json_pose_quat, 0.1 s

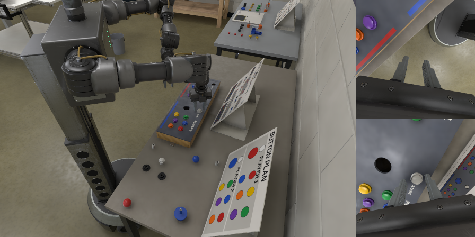R 541 -15 82, 0 0 -100, 100 1 0, 40. L 403 181 116, 0 0 -100, -100 -3 0, 32. Base. Camera 250 -889 907, 14 70 -70, 98 -20 -1
{"right": {"position": [0.541, -0.015, 0.082], "rotation": [0.001, -0.703, -0.711, -0.001], "gripper": 0.040}, "left": {"position": [0.403, 0.181, 0.116], "rotation": [0.001, -0.719, 0.695, 0.002], "gripper": 0.032}, "base": [0.000, 0.000, 0.000]}

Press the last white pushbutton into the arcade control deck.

{"right": {"position": [0.504, -0.014, 0.099], "rotation": [0.001, -0.690, -0.724, 0.000]}, "left": {"position": [0.402, 0.181, 0.116], "rotation": [0.002, -0.719, 0.695, 0.001]}, "base": [0.000, 0.000, -0.001]}
